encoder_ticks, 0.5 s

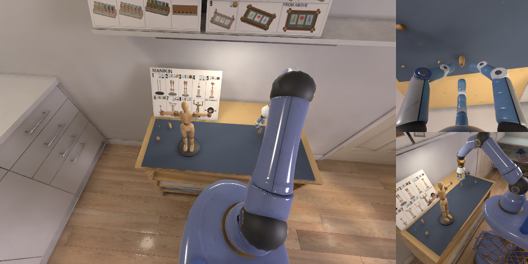R joints 8 49 -15 85 16 49 -81, 572 -161 95, 0 1 -100, 61 79 0, 34, tips 0 -25 146, 22 12 147, -22 12 147. Torso joints 577. Base. Camera 12 158 790, 57 5 -82, 9 -100 0
2134,2602,1872,3009,2227,2608,1131,34,0,-25,146,22,12,147,-22,12,147,577,0,0,2048

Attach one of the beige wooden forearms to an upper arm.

2131,2615,1873,3013,2227,2589,1135,33,0,-24,146,22,13,146,-22,12,147,577,0,0,2048
